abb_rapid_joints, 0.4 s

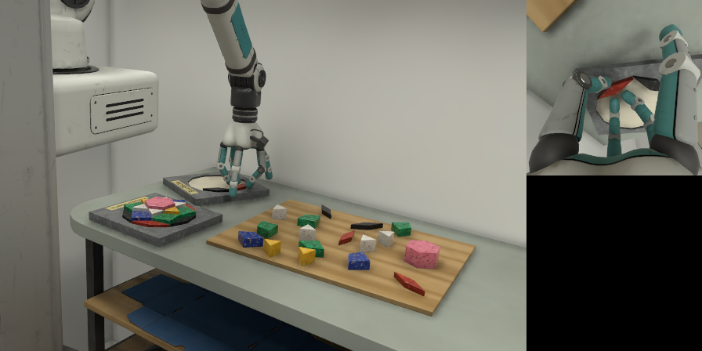R joints -2 67 68 0 45 -85, 715 18 37, 0 0 -100, 7 100 0, 26, tips 0 -21 146, 92 -30 144, 12 17 146, -12 18 147, -91 -30 144. Torso joints 842. Base. Camera -445 -509 416, 89 36 -27, 39 -92 7
MoveAbsJ [-1.6,67.3,67.9,-0.1,44.8,-84.5], vmax, fine, tool0;
g_MoveTo 26.2;
Set_thumb [0.0,-21.1,146.0];
Set_index [92.2,-29.7,144.0];
Set_middle [12.0,16.8,146.4];
Set_ring [-12.2,17.8,146.6];
Set_little [-91.1,-29.7,143.8];
Set_torso [841.9];
Set_base [0.0,0.0,0.0];

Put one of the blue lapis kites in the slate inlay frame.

MoveAbsJ [0.8,59.1,76.6,-0.2,44.4,-86.0], vmax, fine, tool0;
g_MoveTo 45.0;
Set_thumb [0.0,-32.2,146.5];
Set_index [110.4,-36.1,131.7];
Set_middle [18.4,26.2,146.3];
Set_ring [-18.4,26.2,146.6];
Set_little [-110.2,-35.9,131.8];
Set_base [-0.3,-0.2,0.0];
